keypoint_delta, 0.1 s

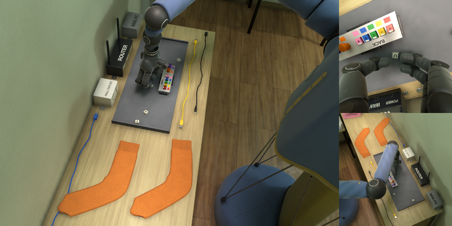R -6 1063 1011, -1 100 0, -54 0 -84, 20, tips 0 -22 159, 15 20 160, -15 20 160. Camera 1098, 6 79 62, 100 -8 0

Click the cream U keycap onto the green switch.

R499509500499500498503501506t500500501i500500500m500500500
